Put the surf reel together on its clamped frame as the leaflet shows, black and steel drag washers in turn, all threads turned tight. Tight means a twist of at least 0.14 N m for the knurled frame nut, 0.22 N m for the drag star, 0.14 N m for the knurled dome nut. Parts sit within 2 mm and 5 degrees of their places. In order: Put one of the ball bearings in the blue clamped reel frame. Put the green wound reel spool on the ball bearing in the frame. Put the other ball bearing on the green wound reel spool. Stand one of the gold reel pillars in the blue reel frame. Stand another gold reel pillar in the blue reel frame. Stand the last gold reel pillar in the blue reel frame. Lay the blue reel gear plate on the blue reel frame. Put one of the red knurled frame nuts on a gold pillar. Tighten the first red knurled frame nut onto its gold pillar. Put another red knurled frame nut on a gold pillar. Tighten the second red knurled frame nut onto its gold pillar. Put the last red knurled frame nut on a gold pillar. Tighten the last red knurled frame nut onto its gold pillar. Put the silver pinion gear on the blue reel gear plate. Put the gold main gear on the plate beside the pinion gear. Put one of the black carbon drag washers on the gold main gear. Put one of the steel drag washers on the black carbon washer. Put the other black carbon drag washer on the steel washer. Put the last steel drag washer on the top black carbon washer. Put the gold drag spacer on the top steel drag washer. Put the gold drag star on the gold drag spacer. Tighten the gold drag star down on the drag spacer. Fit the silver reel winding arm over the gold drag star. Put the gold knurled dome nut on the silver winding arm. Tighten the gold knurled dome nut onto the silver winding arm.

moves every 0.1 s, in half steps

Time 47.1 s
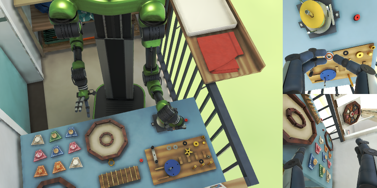C564 R429883405505514401474405485126t500425646i512574647m488574647e407853542 L565890384501600499600499491013t500515629i512485630m488486631e531872463

L438474620501512501500
L445484610501512501500
L458504581
L475520548
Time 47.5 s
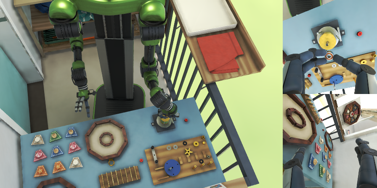C564 R429883405505514401474405485126t500425646i512574647m488574647e407853542 L556887402500600499599499484013t500515629i512485630m488486631e528874479

L488526522
L498522509
hold
hold
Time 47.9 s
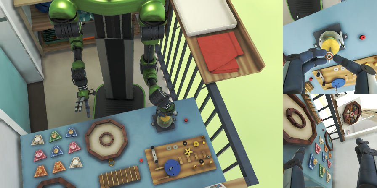C564 R429883405505514401474405485126t500425646i512574647m488574647e407853542 L555890404500600500599500484013t500515629i512485630m488486631e527874483

hold
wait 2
L500504500501502501500
L500508500
L501514501502500504500
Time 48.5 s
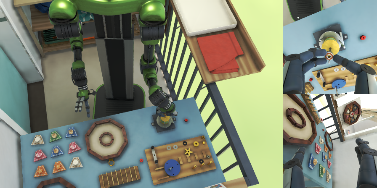C564 R429883405505514401474405485126t500425646i512574647m488574647e407853542 L555891404500600500599500483013t500515629i512485630m488486631e527874484

L501516501503500506500
L503518500503500506500
L503516500503500506500
L503518500505500507500
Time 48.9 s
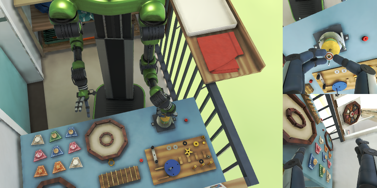C564 R429883405505514401474405485126t500425646i512574647m488574647e407853542 L555893405497600502599504483013t500515629i512485630m488487630e527874483

L501518501
L501518501504500504500t500499500
L501518501
L500518500i500501500
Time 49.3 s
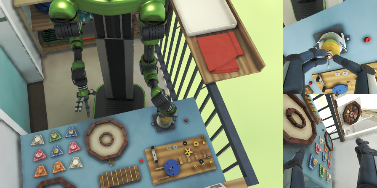C564 R429883405505514401474405485126t500425646i512574647m488574647e407852542 L555895405494600504598506483012t500515629i512485630m488487630e527874483

L499520501
L499518501
L499518501
L499518501
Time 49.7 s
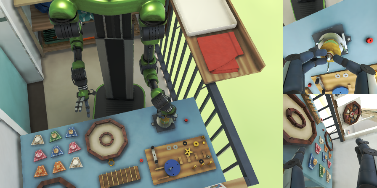C564 R429883405505514401474405485126t500425646i512574647m488574647e407853542 L555898405494600504598507483012t500515629i512485630m488487630e527874484

L499518501m500502499
hold
hold
hold
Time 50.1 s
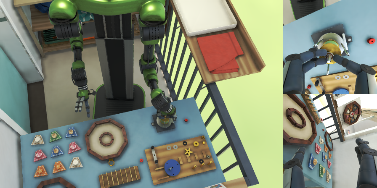C564 R429883405505514401474405485126t500425646i512574647m488574647e407852542 L555900405494600504598507483012t500516629i512485630m488487630e527874484

Lm500501500
L501504501t500499500
Lt500501500i500499500m500499500
Lt500502500i500498500m500498500
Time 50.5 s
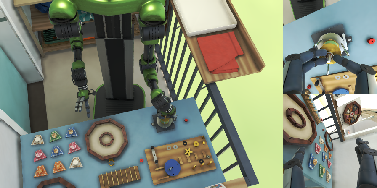C564 R429883405505514401474405485126t500425646i512574647m488574647e407852542 L555900405494600504598507483013t500516629i512485630m488487630e527874484

Lt500504500i500496500m500496500
L500504500t500505500i500495500m500495500
Li500497500
Lt500504501m500498500
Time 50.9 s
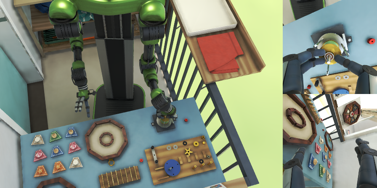C564 R429883405505514401474405485126t500425646i512574647m488574647e407853542 L555900405494600504598507483020t500519628i512481630m488482630e527874485

hold
Lt500503501
hold
Lt500503502
hold
Lt500503502
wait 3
L500478500t500501501
L504452496t500497499i500502499m500502499
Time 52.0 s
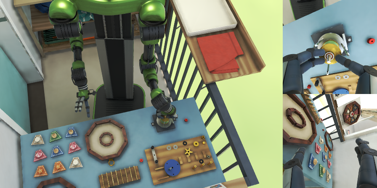C564 R429883405505514401474405485126t500425646i512574647m488574647e407853542 L555899405494600504598506483024t500522630i512481630m488482630e527874484

L523434475497504500500t500493496i500505498m500505498
L546436450499510499500t500491495i500507498m500506498
L569456425499514499500t500501501i500499501m500498501
L584478409500516497500
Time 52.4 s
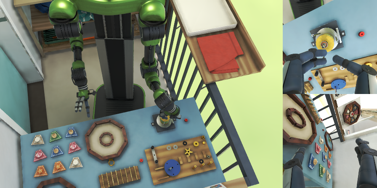C564 R429883405505514401474405485126t500425646i512574647m488574647e407853542 L561890399495600504598506479012t500515626i512485629m488486629e529874474

L594496401499516499500
L596504399497516497500
L598506397497516497500
L596506396496516496500
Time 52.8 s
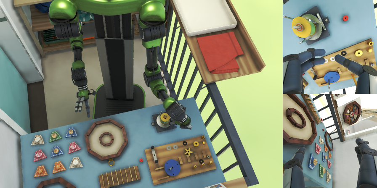C564 R429883405505514401474405485126t500425646i512574647m488574647e407852542 L575889383495600504596506471021t500520629i512482630m488482630e535871459

L596506396496516496500
L596508396496516496500
L596508396496516496500
L596508396496516496500
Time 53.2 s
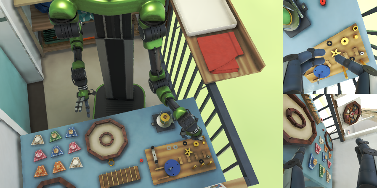C564 R429883405505514401474405485126t500425646i512574647m488574647e407852542 L591890366497600503593504463021t500520629i512481630m488482630e544865445

L596508396497516497500
L596508396496516499500
L596508396494516497500
L595508397494516497500
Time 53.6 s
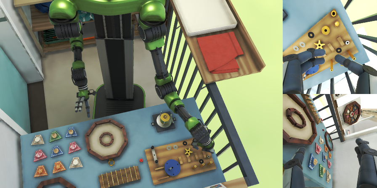C564 R429883405505515401474405485126t500425646i512574647m488574647e407852542 L606891350498600502589503455021t500520629i512481630m488482630e553855431

L591514402494516497500
L583522410494516497500
L558532437
L533538465
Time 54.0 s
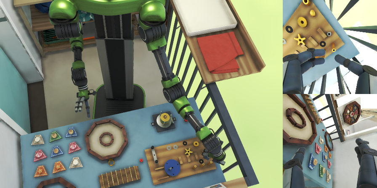C564 R429883405505515401474405485126t500425646i512574647m488574647e407852542 L619894335499600501585502447021t500520629i512481630m488482630e563841419

L511534485
L501524496
hold
hold
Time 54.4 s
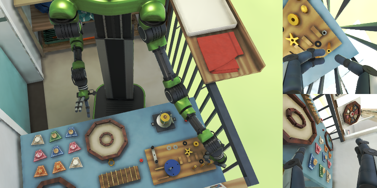C564 R429883405505515401474405485126t500425646i512574647m488574647e407853542 L621898333499600500585501447021t500520629i512481630m488482630e564839418

hold
L499504501
hold
hold
